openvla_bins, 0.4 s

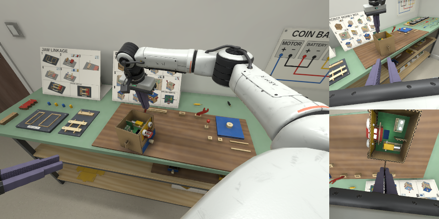R -85 -18 664, 10 58 81, -92 -25 30, 4. L -322 158 432, 64 -13 76, 72 45 -53, 20. Base. Head -39 40. Camera 558, 0 -77 -64

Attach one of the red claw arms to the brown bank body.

128 130 130 128 128 128 1 128 128 128 128 128 128 40 128 128 128 128 128
